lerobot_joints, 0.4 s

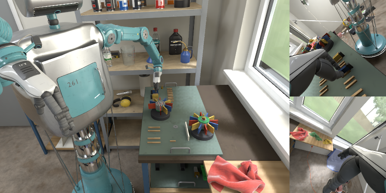R joints 76 55 -31 130 74 -115 57, 390 -267 1288, 0 0 -100, 100 0 0, 96, tips 15 -12 123, 21 106 124, 4 106 125. L joints -10 83 -70 52 13 64 23, 97 608 846, -1 -1 -100, -54 84 0, 0, tips 15 -37 125, 16 -54 126, 7 -43 73. Torso joints 427. Base. Camera 770 -412 1541, -52 68 -52, 81 58 -6
{"right_j1.pos": 75.9, "right_j2.pos": 55.2, "right_j3.pos": -30.9, "right_j4.pos": 130.5, "right_j5.pos": 74.3, "right_j6.pos": -115.0, "right_j7.pos": 56.6, "right_grip.pos": 100, "right_thumb_x.pos": 15.0, "right_thumb_y.pos": -12.0, "right_thumb_z.pos": 123.1, "right_index_x.pos": 21.2, "right_index_y.pos": 105.6, "right_index_z.pos": 124.3, "right_middle_x.pos": 4.0, "right_middle_y.pos": 106.3, "right_middle_z.pos": 125.3, "left_j1.pos": -10.0, "left_j2.pos": 83.2, "left_j3.pos": -70.1, "left_j4.pos": 52.5, "left_j5.pos": 13.1, "left_j6.pos": 63.8, "left_j7.pos": 23.3, "left_grip.pos": 0, "left_thumb_x.pos": 15.1, "left_thumb_y.pos": -37.2, "left_thumb_z.pos": 124.7, "left_index_x.pos": 16.2, "left_index_y.pos": -53.5, "left_index_z.pos": 126.2, "left_middle_x.pos": 6.7, "left_middle_y.pos": -43.3, "left_middle_z.pos": 72.5, "t1.pos": 426.6, "forward.pos": 0.0, "left.pos": 0.0, "turn_left.pos": 0.0}

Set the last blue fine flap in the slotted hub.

{"right_j1.pos": 75.9, "right_j2.pos": 55.2, "right_j3.pos": -30.9, "right_j4.pos": 130.5, "right_j5.pos": 74.3, "right_j6.pos": -115.0, "right_j7.pos": 56.6, "right_grip.pos": 100, "right_thumb_x.pos": 15.0, "right_thumb_y.pos": -12.0, "right_thumb_z.pos": 123.1, "right_index_x.pos": 21.2, "right_index_y.pos": 105.6, "right_index_z.pos": 124.3, "right_middle_x.pos": 4.0, "right_middle_y.pos": 106.3, "right_middle_z.pos": 125.3, "left_j1.pos": -10.5, "left_j2.pos": 84.3, "left_j3.pos": -70.2, "left_j4.pos": 53.8, "left_j5.pos": 13.8, "left_j6.pos": 63.6, "left_j7.pos": 23.0, "left_grip.pos": 1, "left_thumb_x.pos": 16.1, "left_thumb_y.pos": -49.0, "left_thumb_z.pos": 120.3, "left_index_x.pos": 17.9, "left_index_y.pos": -44.5, "left_index_z.pos": 121.6, "left_middle_x.pos": 6.7, "left_middle_y.pos": -43.3, "left_middle_z.pos": 68.4, "t1.pos": 426.6, "forward.pos": 0.1, "left.pos": 0.1, "turn_left.pos": 0.0}
